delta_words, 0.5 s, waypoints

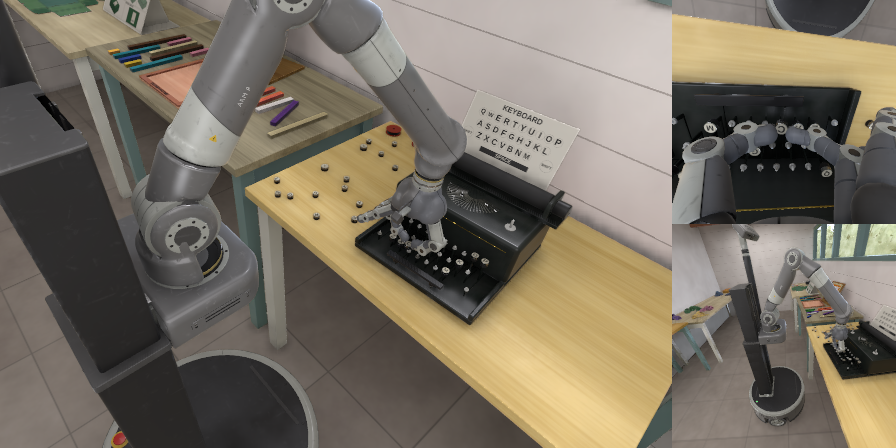R 201 712 733, -5 100 4, -71 -6 70, 9, tips 0 -20 158, 30 120 161, 0 12 160, -30 115 164. Base. Camera 784, 3 67 74, 100 -5 0

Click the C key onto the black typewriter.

R right 3 down 1 away 1 tipaway 0 close 3t500502499i500500500m500498500r500500500 B500500500
